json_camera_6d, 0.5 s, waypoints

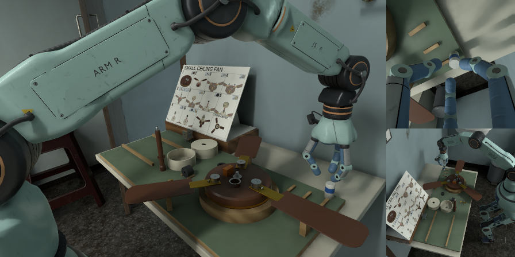R 346 111 613, 7 94 35, 93 6 -35, 32, tips 0 -24 146, 21 12 146, -21 12 146. Base. Camera 1198, -8 -93 -35
{"arm": {"position": [0.346, 0.111, 0.613], "rotation": [0.351, -0.347, 0.870, 0.934, 0.063, -0.352], "gripper": 0.032, "thumb": [0.000, -0.024, 0.146], "index": [0.021, 0.012, 0.146], "middle": [-0.021, 0.012, 0.146]}, "base": [0.000, 0.000, 0.000]}

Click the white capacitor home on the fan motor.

{"arm": {"position": [0.355, 0.113, 0.612], "rotation": [0.351, -0.350, 0.869, 0.933, 0.057, -0.354], "gripper": 0.032, "thumb": [0.000, -0.023, 0.146], "index": [0.021, 0.012, 0.146], "middle": [-0.022, 0.012, 0.146]}, "base": [0.000, 0.000, 0.000]}
